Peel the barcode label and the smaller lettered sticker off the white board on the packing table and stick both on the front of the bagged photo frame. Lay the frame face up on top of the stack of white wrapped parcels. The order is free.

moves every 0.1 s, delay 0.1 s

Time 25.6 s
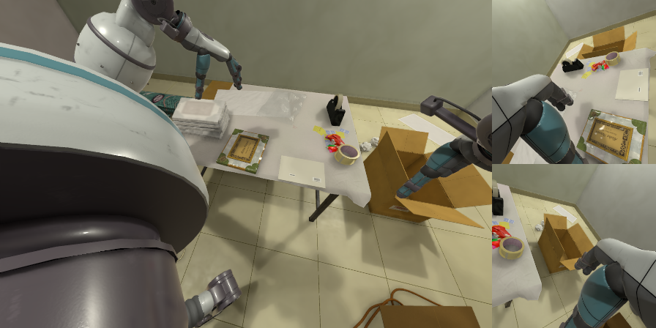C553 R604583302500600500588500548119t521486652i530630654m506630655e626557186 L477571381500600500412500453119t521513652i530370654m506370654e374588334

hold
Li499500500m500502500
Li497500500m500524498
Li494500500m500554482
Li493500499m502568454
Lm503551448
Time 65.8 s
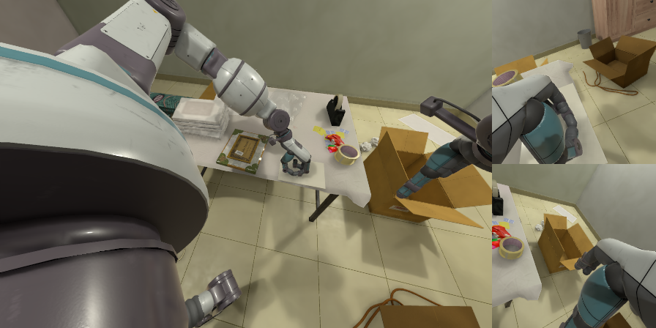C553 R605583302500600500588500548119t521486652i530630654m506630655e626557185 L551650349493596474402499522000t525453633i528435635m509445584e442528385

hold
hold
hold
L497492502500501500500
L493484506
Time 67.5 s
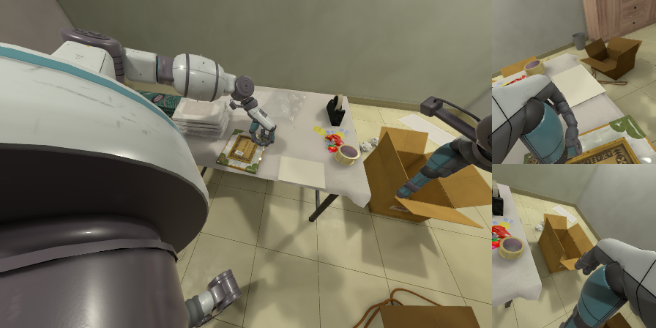C553 R605583302500600500588500548119t521486652i530630654m506630655e626557185 L515637383493596474405501530000t524452633i528436635m509445581e398546370

L475511525500502501500e497501498
L484508517e500500500
L492504509m500500499
Lt500496498i500504498
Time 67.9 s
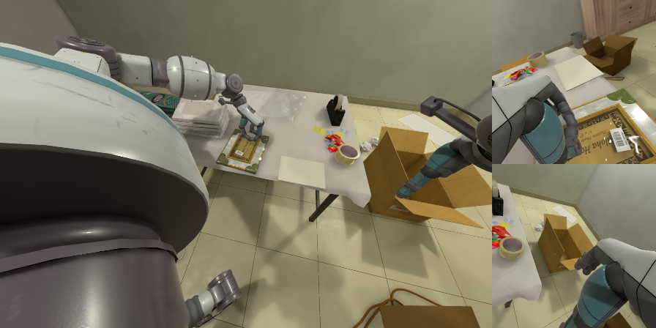C553 R605583302500600500588500548119t521486652i530630654m506630655e626557185 L505641393492596473405501532000t524452633i528436635m509445579e395548368

Lt500497499i500502499m500500501
Lm500500503
hold
R500500500 Lm500501503
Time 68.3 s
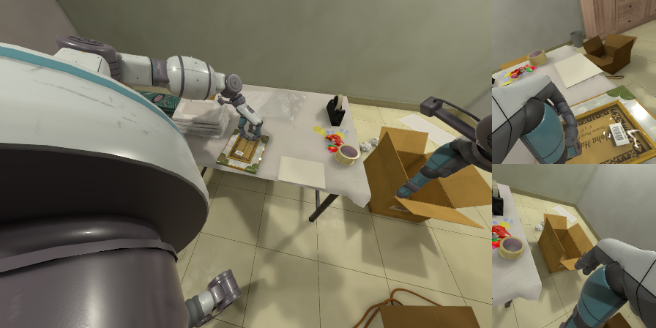C553 R605583302500600500588500548119t521486652i530630654m506630655e626557185 L504642394492596474405500532000t524452633i528436635m509445579e395548368

L500502500
L500507500
L500510500m500500501
L500510500
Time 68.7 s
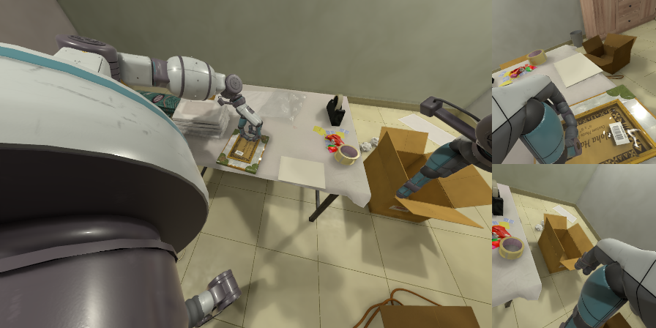C553 R605583302500600500588500548119t521486652i530630654m506630655e626557186 L504643394491596474405500532000t524452633i528436635m509446583e396548369

L500508500
L500506500
L500504500
L500504500
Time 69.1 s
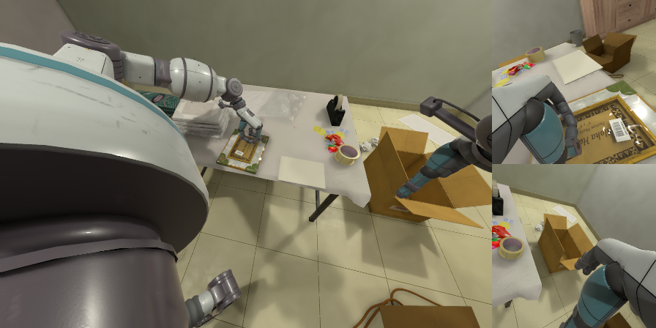C553 R605583302500600500588500548119t521486652i530630654m506630655e626557185 L504646394491596474405500532000t524452633i528436635m509445583e397547370

L500503500
L500504500
Lt500499499i500501499
L500504500t500499500i500500501
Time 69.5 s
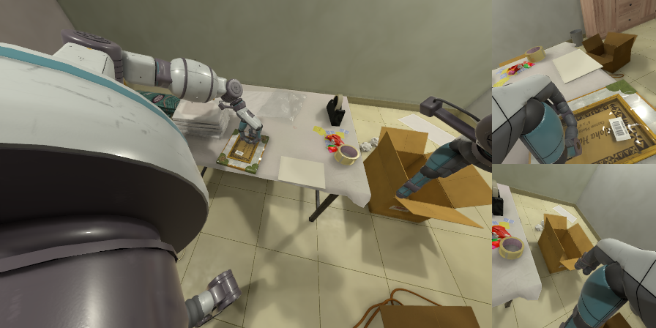C553 R605583302500600500588500548119t521486652i530630654m506630655e626557186 L504647394491596474405500532000t524452633i528436635m509445583e398547370

Lt500501500i500499500
hold
Lt500502500i500498500
L499503500
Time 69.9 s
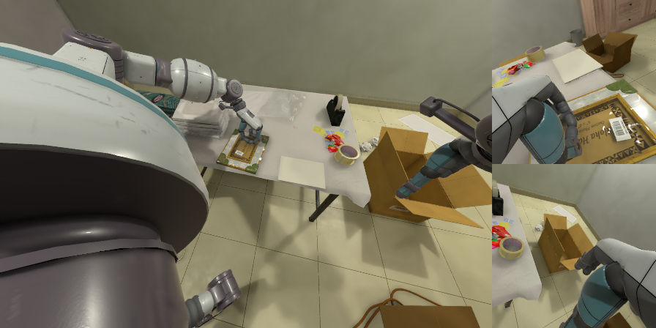C553 R605583302500600500588500548119t521486652i530630654m506630655e626557186 L504647394492596474405500532000t524453632i528435634m509445583e398546370

Lt500506501i499493501
Lt500512502i498488501m500500505
Lt500516502i497482501m500500507
Lt500518501i497480501m500500507
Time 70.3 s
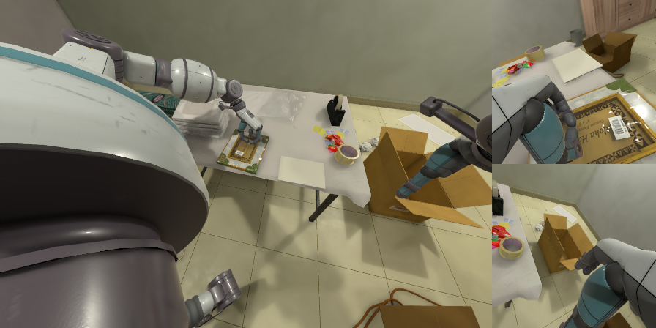C553 R605583302500600500588500548119t521486652i530630654m506630655e626557186 L504648394491596474405500532000t524458633i528430634m509446584e398546370

Lt500512500i497480500m500500505
Lt500505500i498484500
L500501500t500499500i498489500
Lt500497499i499495500
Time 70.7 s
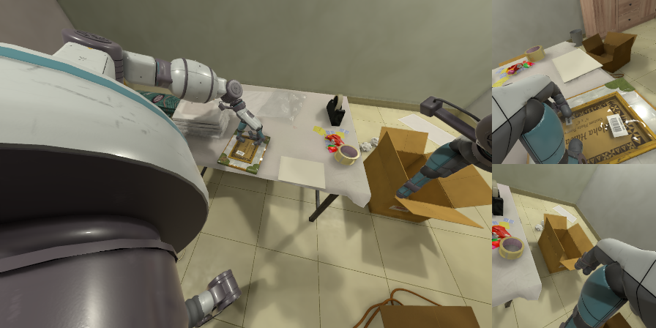C553 R605583302500600500588500548119t521486652i530630654m506630655e626557186 L504648394492596474405500532027t524474634i525408634m509446592e398546370

Li499499501
Li500502501
Li500503502
Li500505502
